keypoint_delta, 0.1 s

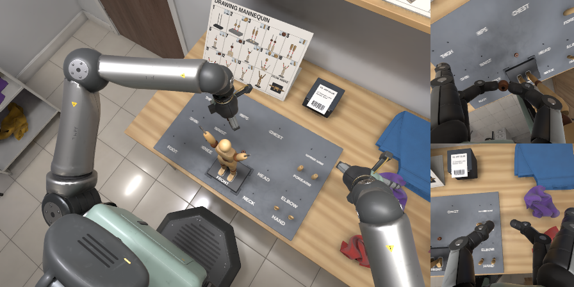R 347 786 168, 28 86 42, 82 0 -57, 28, tips 0 -24 145, 23 102 129, 0 22 146, -23 101 131. L -21 832 373, 8 100 -4, 43 -8 -90, 14, tips 0 18 129, 23 -92 138, 0 -13 130, -23 -92 138. Base. Camera 1049, -8 94 32, 100 9 0

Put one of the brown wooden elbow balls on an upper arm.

R500500500504500498496500503t500500500i500500500m500500500r500502498 L484450498500500505512499480t500497499i500500500m500505498r500500500 B500500500
